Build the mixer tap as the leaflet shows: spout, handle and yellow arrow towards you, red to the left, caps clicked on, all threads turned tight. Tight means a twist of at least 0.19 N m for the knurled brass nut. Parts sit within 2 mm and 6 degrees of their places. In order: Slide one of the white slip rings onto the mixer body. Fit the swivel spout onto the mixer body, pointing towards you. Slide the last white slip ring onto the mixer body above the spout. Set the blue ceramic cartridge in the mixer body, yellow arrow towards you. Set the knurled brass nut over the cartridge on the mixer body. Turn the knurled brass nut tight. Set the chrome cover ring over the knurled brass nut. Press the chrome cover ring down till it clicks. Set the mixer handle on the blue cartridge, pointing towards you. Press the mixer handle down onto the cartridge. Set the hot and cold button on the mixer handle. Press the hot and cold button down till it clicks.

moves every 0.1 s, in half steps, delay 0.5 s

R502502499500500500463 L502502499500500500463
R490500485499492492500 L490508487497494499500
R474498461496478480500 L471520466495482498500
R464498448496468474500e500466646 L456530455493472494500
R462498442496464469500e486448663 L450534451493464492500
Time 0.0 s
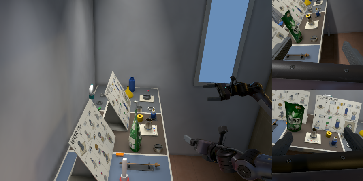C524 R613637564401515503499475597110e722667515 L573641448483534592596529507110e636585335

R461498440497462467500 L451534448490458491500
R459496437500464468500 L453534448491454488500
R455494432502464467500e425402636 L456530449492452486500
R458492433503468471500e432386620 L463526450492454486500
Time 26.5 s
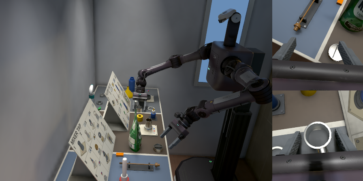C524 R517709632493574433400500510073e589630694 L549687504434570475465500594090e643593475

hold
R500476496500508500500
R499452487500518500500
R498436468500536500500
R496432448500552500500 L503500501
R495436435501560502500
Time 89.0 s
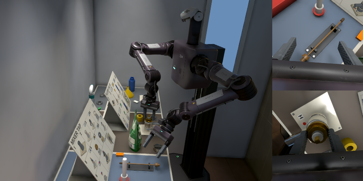C524 R531689567500600500409500542052e508593631 L528687483444570456439500579090e626593484

R501502502500438500500
R503502501500412500500e509466490
R503502503500402500500
R501500504500400500500
R501500504499400498500
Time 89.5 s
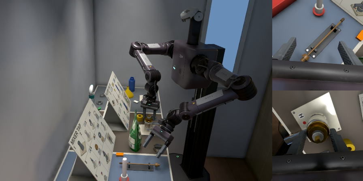C524 R531689567500600500406500533053e508592631 L528687483444570456439500579090e626594484

R501502502499400498500
R501502502500400500500
R501500502500400500500
R501500502498400501500
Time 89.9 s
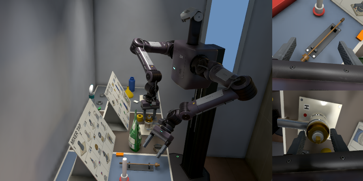C524 R531689567500600500405500468053e510586629 L528687483444570456439500579090e626594484

R501502504498406501500
R501502504500442500500
hold
R501500502500498500500
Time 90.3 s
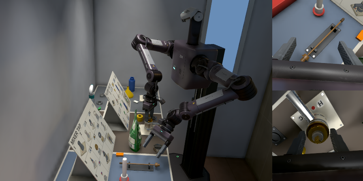C524 R531689567500600500455500411053e513580627 L528687483444570456439500579090e626594484

R501502502500500500483
hold
hold
hold
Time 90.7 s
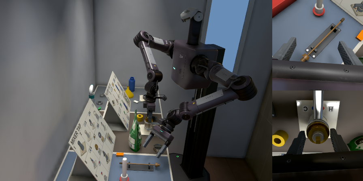C524 R531689567500600500508500400053e516574625 L528687483444570456439500579090e626594484

hold
hold
hold
hold
R501500502500542500500
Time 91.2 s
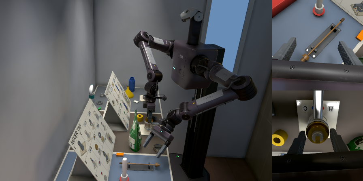C524 R531689567500600500508500400044e516574625 L528687483444570456439500579090e626594484

R501500502500584500500
R501500502500596500500
R501500502500596500500
R501500502500596500500
R503500501500596500500
R503500501500598500500
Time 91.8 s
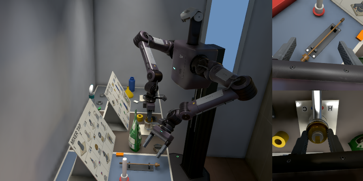C524 R531689567500600500495500400040e516575625 L528687483444570456439500579090e626594484

R503500501500598500500
R503500501498596501500
R501500502498590501500e493518509
R501500502500556500500
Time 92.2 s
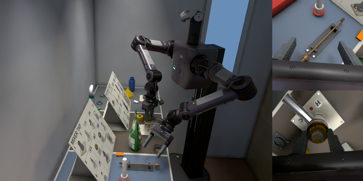C524 R531689567500600500429500430040e512582628 L528687483444570456439500579090e626594484

R501500502500518500500
hold
hold
R501500502500500500513
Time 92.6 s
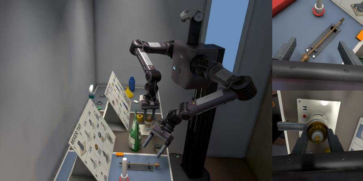C524 R531689567500600500400500497040e509589630 L528687483444570456439500579090e626594484

hold
hold
hold
R503500503
hold
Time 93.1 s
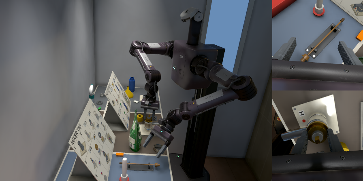C524 R531689567500600500402500522040e509591631 L528687483444570456439500579090e626594484

R501502504498492501500
R501502502498476501500
R501502502500454500500
R503502501500430500500
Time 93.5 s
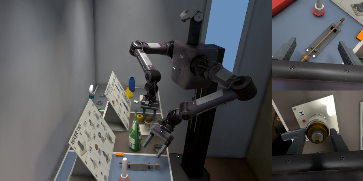C524 R531689567500600500402500522053e509591631 L528687483444570456439500579090e626594484

R503500501500416500500
R501500504500412500500
R501502504500410500500
R501502504500410500500
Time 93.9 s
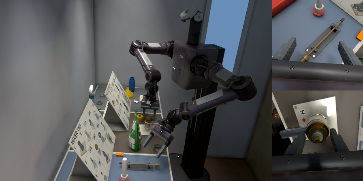C524 R531689567500600500400500509053e509590631 L528687483444570456439500579090e626594484

R501500502500410500500
R501500502500412500500
R501502502500412500500
R501502504500410500500
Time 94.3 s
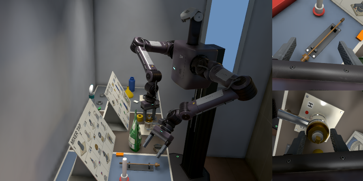C524 R531689567500600500415500447053e511585629 L528687483444570456439500579090e626594484

R501500504500430500500
R501500502500468500500
hold
R501502502
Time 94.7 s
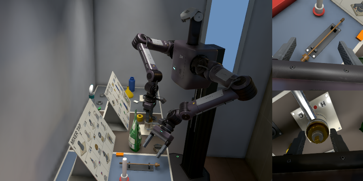C524 R531689567500600500468500405053e514578627 L528687483444570456439500579090e626594484

R501502504500502500483
hold
hold
hold
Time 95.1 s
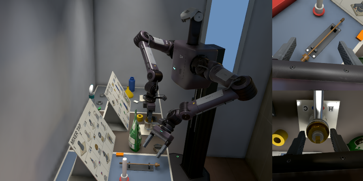C524 R531689567500600500508500400053e516574625 L528687483444570456439500579090e626594484

hold
hold
hold
hold
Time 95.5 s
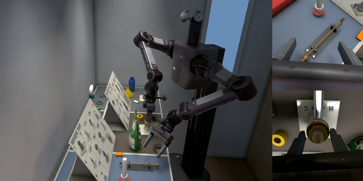C524 R531689567500600500507500400044e516574625 L528687483444570456439500579090e626594484

R501502502500540500500
R501502502500582500500
R501500502500596500500
R501500502500598500500
R501500502500598500500
R501500502498596501500
R501500502498596501500
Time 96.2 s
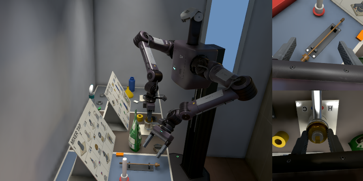C524 R531689567500600500495500400040e516575625 L528687483444570456439500579090e626594484

R501500502500598500500
R501500502500598500500
R501500502500590500500
R501500504500554500500
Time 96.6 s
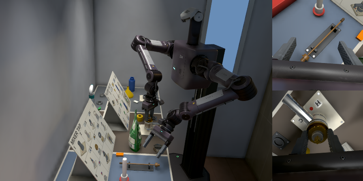C524 R531689567500600500429500430040e512582628 L528687483444570456439500579090e626594484

R501500504498518501500
hold
R501500504500500500500
R501500504500500500513
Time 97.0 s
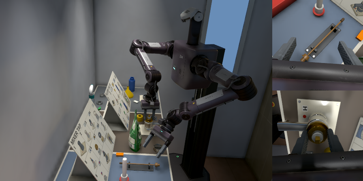C524 R531689567500600500400500497040e509590630 L528687483444570456439500579090e626594484

hold
hold
hold
hold
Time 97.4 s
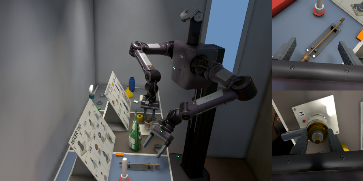C524 R531689567500600500402500522040e508592631 L528687483444570456439500579090e626594484

R503500501
R503502501500498500500
R503502501500484500500e504488494
R501502502500466500500
R501502502500442500500
R501502502500422500500
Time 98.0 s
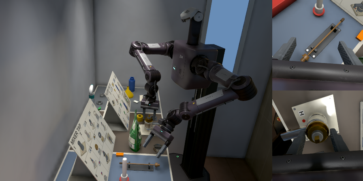C524 R531689567500600500402500522053e508592631 L528687483444570456439500579090e626594484

R501500502500412500500
R501500504500410500500
R501500504500410500500
R503502503500410500500
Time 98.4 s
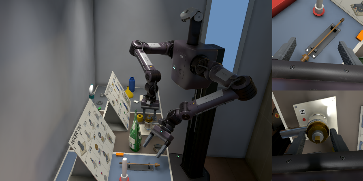C524 R531689567500600500400500509053e509590631 L528687483444570457439500579090e626594484

R501502502500410500500
R501500502500412500500
R501500502500412500500
R501502502500416500500
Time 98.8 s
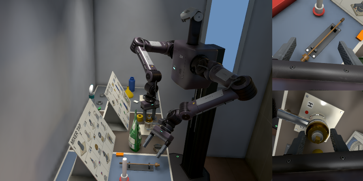C524 R531689567500600500415500447053e511584629 L528687483444570456439500579090e626594484

R503502501499448498500
hold
hold
R501500504498500501483
